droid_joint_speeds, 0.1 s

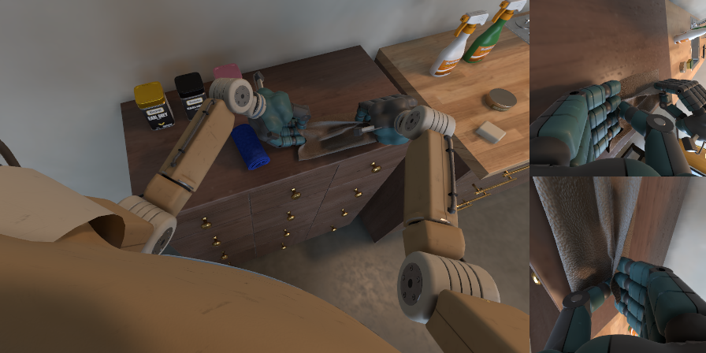R joints 31 -6 64 12 -50 -32, 721 -32 985, 63 33 -70, 52 49 70, 0, tips 0 -12 180, 43 5 183, 14 5 183, -14 5 183, -43 5 183. L joints 10 10 95 37 -69 124, 585 166 993, 53 -45 -72, 33 -67 66, 0, tips 0 11 179, 43 -5 183, 14 -6 183, -14 -6 183, -43 -5 183. Torso joints 732. Camera 79 30 1613, 44 21 -87, 43 -90 0

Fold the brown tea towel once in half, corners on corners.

[0.00, 0.00, 0.00, 0.00, 0.00, 0.00, 1.00, 0.000, 0.000, 0.000, 0.000, 0.000, 0.000, 0.000, 0.000, 0.000, 0.000, 0.000, 0.000, 0.000, 0.000, 0.000, 0.00, 0.00, 0.00, 0.00, 0.00, 0.00, 1.00, 0.000, 0.000, 0.000, 0.000, 0.000, 0.000, 0.000, 0.000, 0.000, 0.000, 0.000, 0.000, 0.000, 0.000, 0.000, 0.000]
